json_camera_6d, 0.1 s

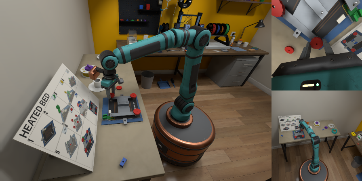R -152 23 779, -6 79 61, -42 53 -74, 41. Camera 563, 6 -79 -61
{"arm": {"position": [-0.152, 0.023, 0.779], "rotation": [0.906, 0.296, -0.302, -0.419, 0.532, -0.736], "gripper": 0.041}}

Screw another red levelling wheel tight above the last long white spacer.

{"arm": {"position": [-0.152, 0.024, 0.780], "rotation": [0.906, 0.296, -0.302, -0.419, 0.532, -0.736], "gripper": 0.031}}
